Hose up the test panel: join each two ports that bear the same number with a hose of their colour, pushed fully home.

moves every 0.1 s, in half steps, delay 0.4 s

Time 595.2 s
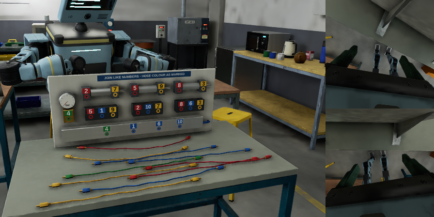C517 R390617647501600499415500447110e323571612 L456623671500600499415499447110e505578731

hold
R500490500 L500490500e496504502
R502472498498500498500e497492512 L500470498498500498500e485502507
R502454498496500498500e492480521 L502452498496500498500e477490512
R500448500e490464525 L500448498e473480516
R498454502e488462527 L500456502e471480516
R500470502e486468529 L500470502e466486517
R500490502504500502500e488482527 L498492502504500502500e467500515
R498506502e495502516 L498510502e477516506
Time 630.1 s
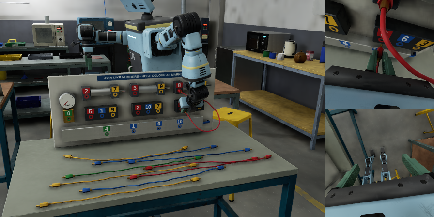C517 R385585731499600500466500594110e373544805 L526623641475564573595501532014e523513599

L495500512502500500500
L495500512
L495500514
L495500514
L495498516502500500500
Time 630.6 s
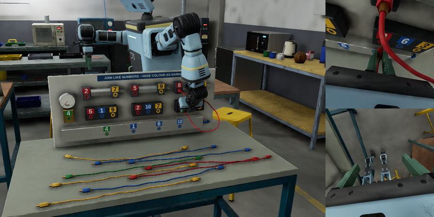C517 R385585731499600500466500594110e373544805 L525624643476563574595500531014e523513599

hold
L497498512
hold
hold
hold
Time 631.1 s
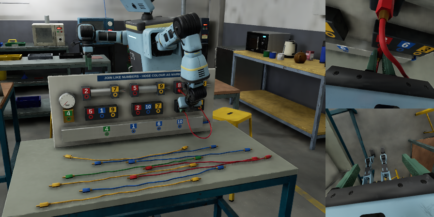C517 R385585731499600500466500594110e373544805 L524624645476563574595500531014e523514598

hold
hold
hold
hold
hold
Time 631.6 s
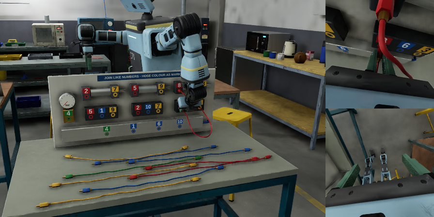C517 R385585731499600500466500594110e373544805 L524624645475563574595500531014e523514598

hold
hold
hold
L494498518504500500500
L492496527508500503500
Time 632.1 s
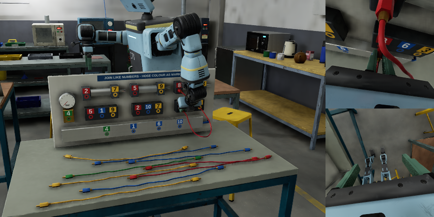C517 R385585731499600500466500594110e373544805 L524624646475563574595500531014e523514598

L489496535510500503500
L487496539510500503500
L484494541510500505500
L484494543
hold
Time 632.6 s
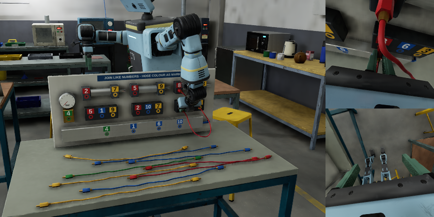C517 R386585730499600500466500594110e373544805 L524624646475562575595500531014e523514598

hold
hold
L484494545
hold
L484494545512500503500
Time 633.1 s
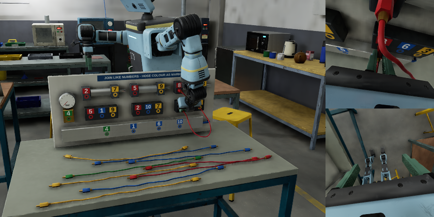C517 R386585730499600500466500594110e373544805 L524624646475561575595501531014e523514598

L484494549
L482494549
L482494551
L487496539510500503500
L494496520502500500500
L497498508498500498500
L502498500496500498500
L502500498
L502500498
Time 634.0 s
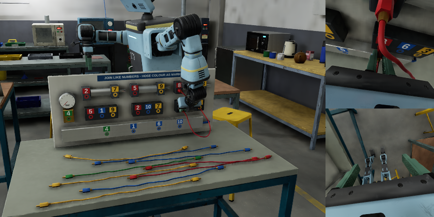C517 R386585730499600500466500594110e373544805 L524624646475562575595501531014e523514598

hold
L502500496498502498500
hold
hold
hold
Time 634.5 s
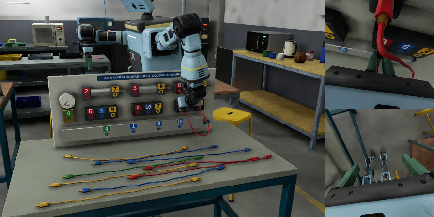C517 R385585731499600500466500594110e373544805 L524624646475563574595500532014e523514599

hold
hold
L497498512504500500500
L492496527510500503500
L487496537512500505500
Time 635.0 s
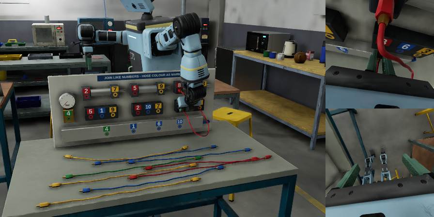C517 R385585731499600500466500594110e373544805 L524624646476563574595500531014e523514598

L484494545512498505500
L482494549514498505500
L482494551
hold
L481494553
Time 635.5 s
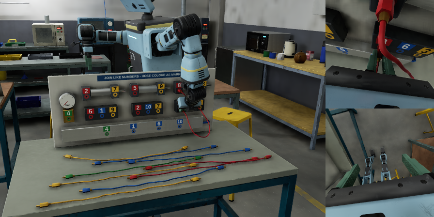C517 R386585730499600500466500594110e373544805 L524624646475562575595500531014e523514598

hold
hold
hold
hold
hold
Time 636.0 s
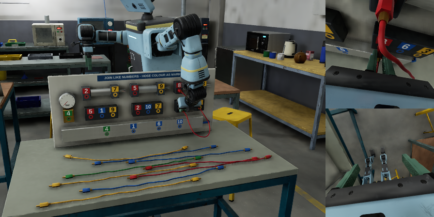C517 R386585730499600500466500594110e373544805 L524624646475562575595500531014e523514598

L479494556
L479494558516500505500
hold
L479494554514500505500
L487496535508500503500
L497498514500500500500
L500498504496500498500
L502498498496502498500
L502500498
L502500498
hold
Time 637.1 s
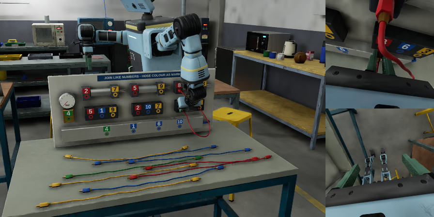C517 R385585730499600500466500594110e373544805 L524624646475562574595500532014e523514598

hold
hold
hold
hold
hold
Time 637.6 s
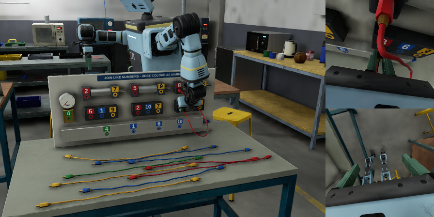C517 R385585731499600500466500594110e373544805 L524624646476563573595500531014e523513599

hold
hold
hold
hold
L497498512504500502500
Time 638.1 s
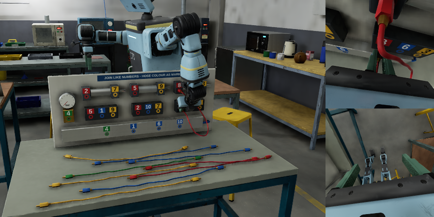C517 R385585731499600500466500594110e373544805 L524624646476563573595500531014e523513598

L492498527510500503500
L487496539516500505500
L484496549519498508500
L484496551514496505500
L484494551510494503500
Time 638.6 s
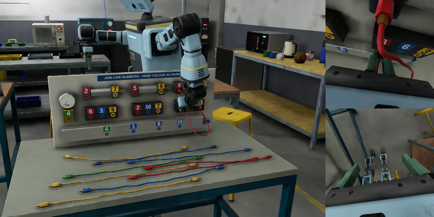C517 R385585731499600500466500594110e373544805 L524624646475563574595500531014e523514598

L482494549506498503500
L482494547504504502500
L482496543508508503500
L482496543514508503500
L484496545516502505500
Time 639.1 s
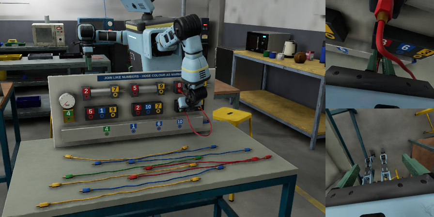C517 R386585730499600500466500594110e373544805 L524624647473561574594501533014e524514598

L484496545514496505500
hold
hold
hold
hold
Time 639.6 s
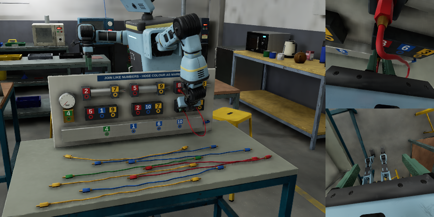C517 R386585730499600500466500594110e373544805 L523624647475562575595501531014e523514598

hold
hold
L490498527504500500500
L495498512498502498500
L500500504496502498500
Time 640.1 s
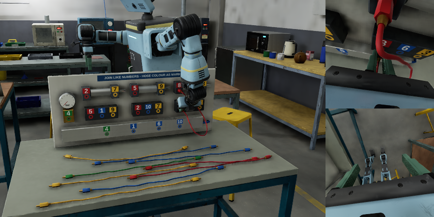C517 R386585730499600500466500594110e373544805 L523624647475561575595501532014e523514598

L502500498
L502500498498500498500
hold
hold
hold
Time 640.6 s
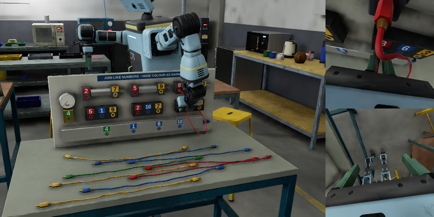C517 R385585731499600500466500594110e373544805 L523623647476563573595500531014e523513599

hold
L502500496
hold
hold
hold
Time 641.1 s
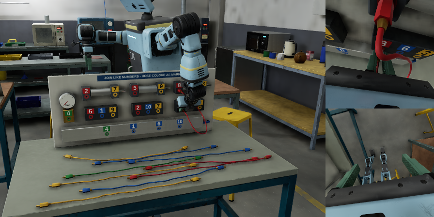C517 R385585731499600500466500594110e373544805 L523623647476563573595500531014e523513599

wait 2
L502500498500502500512
L500500500
L500500500500500500500
L500498498
L505486484
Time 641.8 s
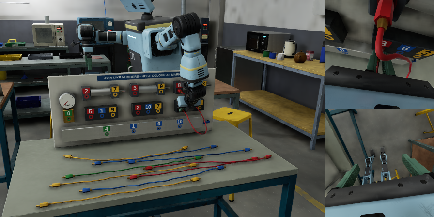C517 R385585731499600500466500594110e373544805 L523623647476563573595500531014e523513598

L511474465500502500500
L522468436500510500500
L530470412500520500500
L530482404500528500500
L528498406500534500500
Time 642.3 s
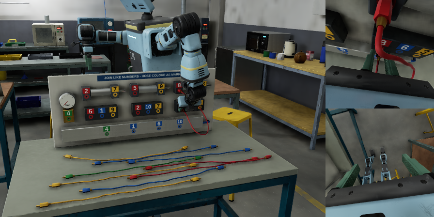C517 R385585731499600500466500594110e373544805 L524622646476563574595500531026e523512599

L520514407500536500500
L508524408500538500500
L498532409500538500500
L491538413498538500494
L488544423498538500500
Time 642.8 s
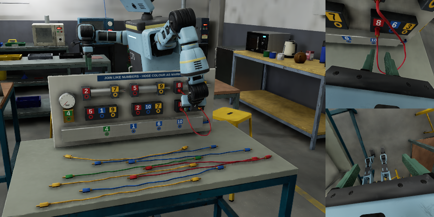C517 R385585731499600500466500594110e373544805 L531616623491563577599501511026e518509599

L485546435498536500500
L482546454498536500500
L478546480500538500500
L475546514500538500500
L474546542498538502500
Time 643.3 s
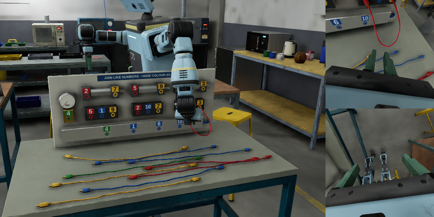C517 R385585731499600500466500594110e373544805 L531625599519564575597501475020e517522594

L477540554500534502500
L479534554500528500500
L484526545500520500500
L489518531500514500500
L494510518
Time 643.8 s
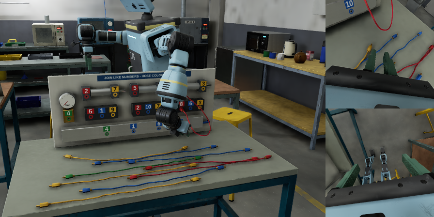C517 R385585731499600500466500594110e373544805 L524638597544564563582500442020e517533591

L497504506
hold
hold
L505514506
L513534513500502500500
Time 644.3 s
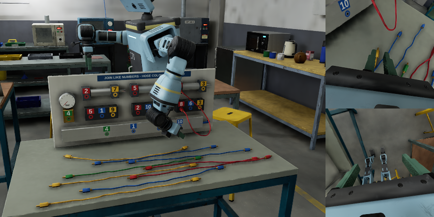C517 R385585731499600500466500594110e373544805 L521644608555564554570500429020e518538591

L520556520
L522566522
L517558515
L505544506
L500528500
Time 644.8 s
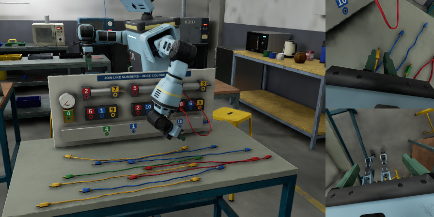C517 R385585731499600500466500594110e373544805 L522649610555564554570500428020e519542591

L500516500
hold
hold
hold
L500504500498500502480
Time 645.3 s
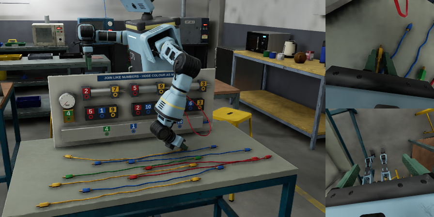C517 R385585731499600500466500594110e373544805 L525662612555564554570500428020e525556594

L500502500
hold
hold
L502502498500500500500
hold
hold
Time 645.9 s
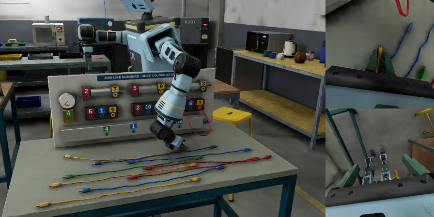C517 R385585731499600500466500594110e373544805 L525662612555565553570500428014e525556594

hold
L500480496
L499456490
L500434474500492500500
L508422455500482500500
L515422437500476500500
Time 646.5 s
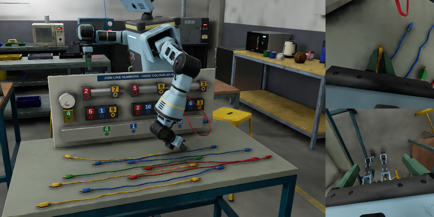C517 R385585731499600500466500594110e373544805 L525662612554564554570501429014e525556594

L522430432500472498500
L533436439502468498500
L544438454500464500500
L554440480500464500500
L564446507500466500500
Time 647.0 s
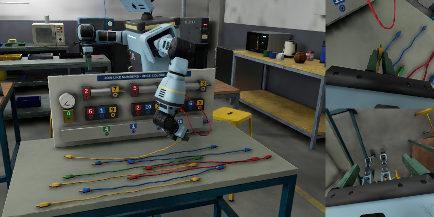C517 R385585731499600500466500594110e373544805 L527645603548565559577500437014e517537591

L570452532500466500500
L574458548500466500500
L573462558500468498500
L569464564502468498500
L554472573502466500500
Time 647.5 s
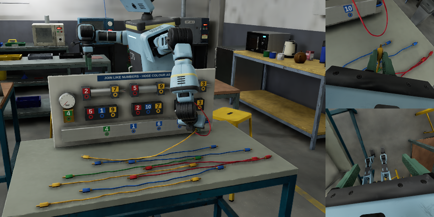C517 R385585731499600500466500594110e373544805 L540628594527565571594500465014e516526592

L537486583500464500500
L512500591500466500500
L490512595500468500500
L476518596500470498500
L470520594500472500500
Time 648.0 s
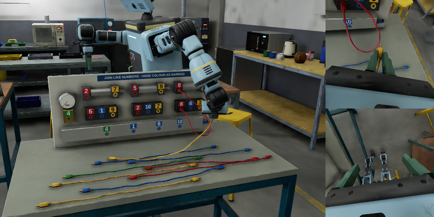C517 R385585731499600500466500594110e373544805 L558619610502564576600500497014e520521595

L471518584500480500500
L476512570500490500500
L481506553
L487502539
L492500519
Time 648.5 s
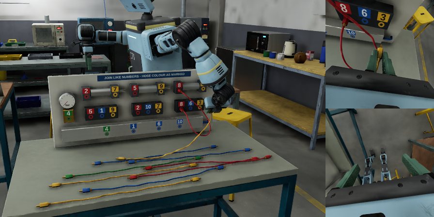C517 R385585731499600500466500594110e373544805 L556622636479565573596500527014e523523595

hold
hold
hold
L500500500
hold
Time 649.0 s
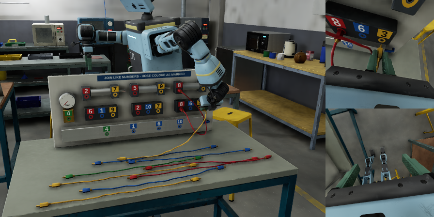C517 R385585731499600500466500594110e373544805 L551624649476565572595500531014e524524595

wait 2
L497502506498498500500
L495504512e510496505
L495504514e510496505
L497502512498500500500e500500500
L497500512e498500500
L495500512
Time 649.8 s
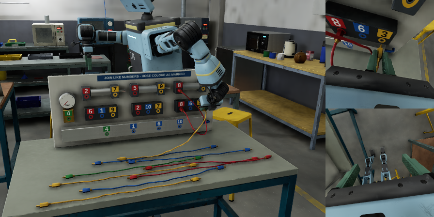C517 R385585731499600500466500594110e373544805 L551624649476565572595500532014e524524596

L495500514502500500500
L494498518
L492498517
hold
hold
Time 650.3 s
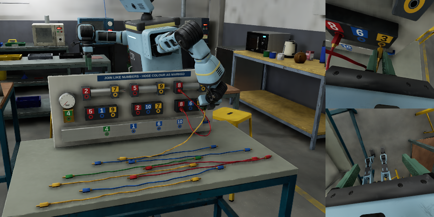C517 R385585731499600500466500594110e372544805 L550624652476566571595500532014e525523596

hold
hold
hold
hold
hold
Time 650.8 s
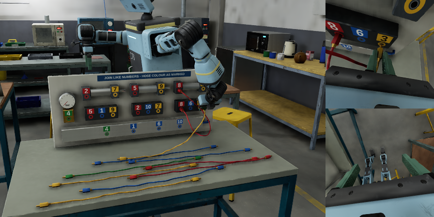C517 R385585730499600500466500594110e372544805 L550624652476567570595500532014e525522596

L499500514
L503498510
L501496508
L495494508
L494498503502500500500
L492500501
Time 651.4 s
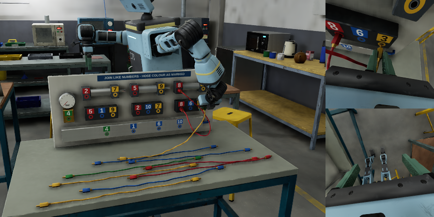C517 R385585731499600500466500594110e372544805 L550624652476566571595500532014e526523596

L492504501
L492508501
L496508502
L500508504
L502506504
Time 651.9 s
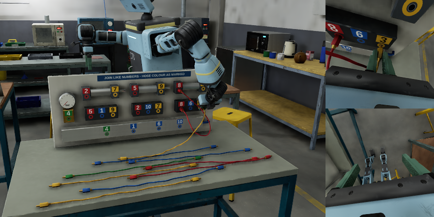C517 R386585731499600500466500594110e372544805 L550624653476565572595500532014e525523596

L502504504
L500502504
L498502502
L496502502
hold
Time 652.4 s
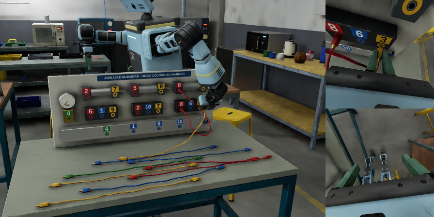C517 R385585731499600500466500594110e372544805 L550624653475564572594500533014e526524596

hold
L492500519502498502500
L487496533504498502500
L485496537508498505500
L482494541510498505500
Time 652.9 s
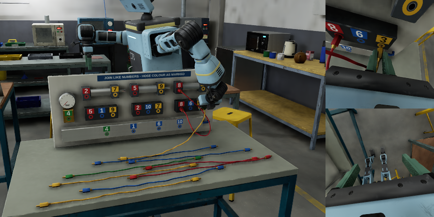C517 R385585731499600500466500594110e372544805 L550624653475565572595500532014e525523596

L482494543512498505500
L482494543
hold
L482494541
hold
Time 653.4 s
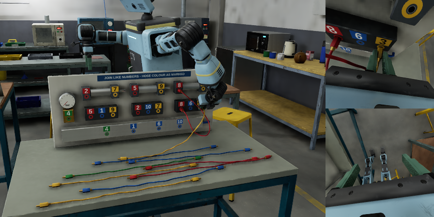C517 R386585730499600500466500594110e372544805 L550624654475565572595501533014e526523596

hold
L482494543
L480494544
hold
L482494541
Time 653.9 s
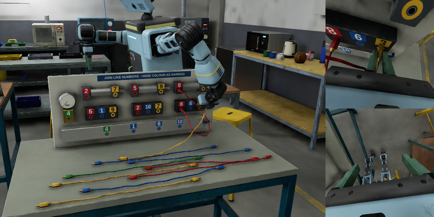C517 R386585730499600500466500594110e372544805 L549624655475564572594501533014e526524596

L488496525506498503500
L495496508500500500500
L500498500498500498500
L503498494496500498500
hold
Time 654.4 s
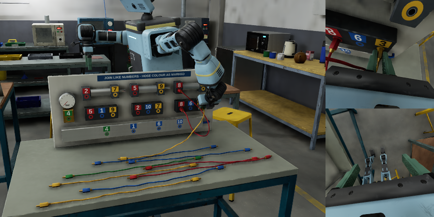C517 R386585730499600500466500594110e372544805 L549624655475564572595501533014e526524596

hold
hold
hold
L500498498500500500512
L500498500
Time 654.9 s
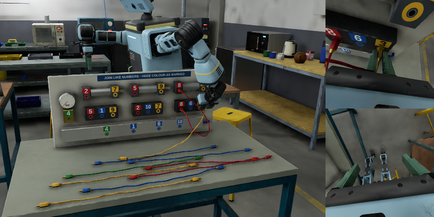C517 R385585731499600500466500594110e372544805 L549624655476566571595500532014e526523596

L500498502
L500498500
L505488484
L511476465500498500500
L519470439500492500500
L527470418500486500500
